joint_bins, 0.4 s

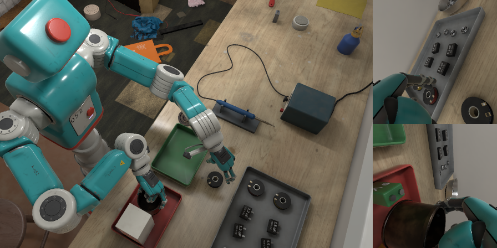R joints 90 31 -89 115 42 -110 65, 369 -107 963, 0 -50 -87, 100 1 0, 54, tips 10 0 83, 16 63 83, 4 64 83, -6 26 39, -14 26 36. L joints 77 13 -51 63 44 -75 20, 495 46 971, 0 0 -100, -96 29 0, 63, tips 10 8 81, 16 -69 82, 4 -70 83, -7 -26 44, -14 -25 40. Torso joints 355. Camera 524 -242 1704, -21 44 -87, 88 47 3

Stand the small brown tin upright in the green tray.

165 90 106 114 159 149 135 155 128 128 128 128 128 128 128 128 128 128 128 127 128 128 127 129 128 128 128 128 127 128 255 128 128 128 128 128 128 128 128 128 128 128 128 128 128 128 127
